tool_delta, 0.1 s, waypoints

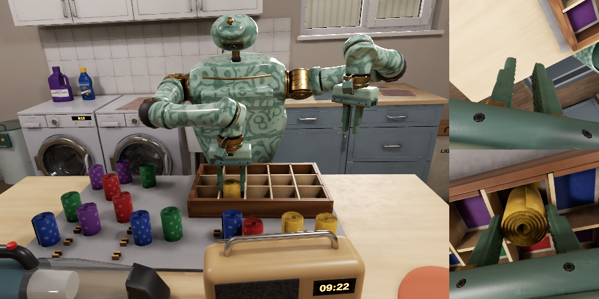R 2 421 774, 0 100 0, -100 0 8, 49. L 351 291 856, -1 100 0, -66 0 75, 20. Base. Camera 504, -2 37 93, 100 4 0

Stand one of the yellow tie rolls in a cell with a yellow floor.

R500500501500500500515 L499500501500499500500 B500500500
